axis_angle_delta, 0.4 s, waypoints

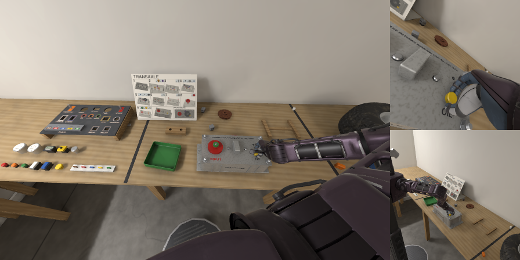R 319 -424 110, 0 0 -100, 80 -60 0, 24, tips 13 21 104, 20 58 105, 6 57 105, -8 33 56, -17 33 50. Base. Head -20 50. Camera 122 -30 669, 60 -22 -77, -34 -94 0

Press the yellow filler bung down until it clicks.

position: 0.0 0.0 0.0; rotation: -0.43 -0.90 -0.06 0.1; gripper: 0.6; thumb: 0.0 0.6 -0.1; index: -0.1 -0.3 0.0; middle: 0.0 -0.4 0.0; ring: 0.0 0.0 -0.2; little: 0.0 0.0 -0.1
